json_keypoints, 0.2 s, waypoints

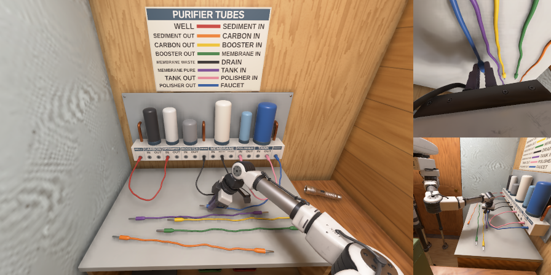R 759 -20 35, 7 49 -87, -99 11 -2, 12. Base. Head 0 28. Camera 261 0 618, 88 0 -47, 0 -100 0
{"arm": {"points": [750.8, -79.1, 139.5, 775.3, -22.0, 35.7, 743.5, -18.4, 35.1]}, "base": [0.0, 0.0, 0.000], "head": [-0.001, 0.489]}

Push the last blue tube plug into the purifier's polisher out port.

{"arm": {"points": [710.1, -95.3, 145.4, 728.4, -37.3, 41.5, 708.5, -35.0, 41.2]}, "base": [0.0, -0.1, 0.000], "head": [0.001, 0.490]}
